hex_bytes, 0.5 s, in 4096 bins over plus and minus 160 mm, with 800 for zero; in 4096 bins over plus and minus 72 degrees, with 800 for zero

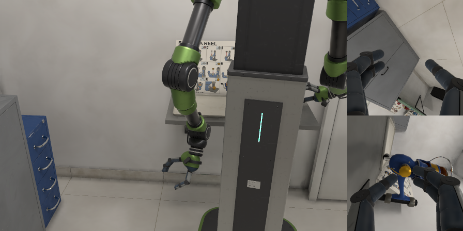R 609 713 1659, -100 -6 5, 3 -93 -37, 27, tips 0 -23 146, 12 22 147, -12 22 147. L -11 939 1271, -70 71 -5, 53 47 -70, 72, tips 0 45 145, 12 -44 146, -12 -44 146. Base. Camera 1567, 0 45 89, 100 0 0

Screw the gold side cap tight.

85095E81586A7F16807F68007127F88008EC8028008EF8018008008008008008006C3800800800800800800800800800800800800
